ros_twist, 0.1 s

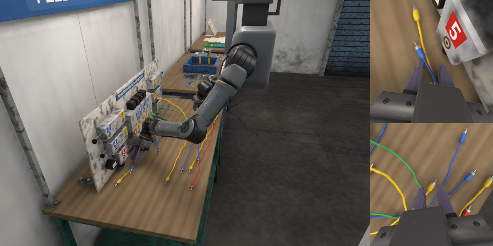R 310 -264 114, 30 -36 -88, -76 -65 0, 26. L 558 269 37, 33 55 -77, 86 -52 0, 33. Base. Camera 37 1250 871, 20 -85 -49, -97 -22 -2

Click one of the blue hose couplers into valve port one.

right_twist: {linear: {x: 0.000, y: 0.000, z: 0.000}, angular: {x: 0.00, y: 0.00, z: 0.00}}
right_gripper: {position: 0.026}
left_twist: {linear: {x: 0.001, y: -0.001, z: -0.031}, angular: {x: 0.00, y: 0.00, z: 0.00}}
left_gripper: {position: 0.033}
cmd_vel: {linear: {x: 0.000, y: 0.000}, angular: {z: 0.00}}
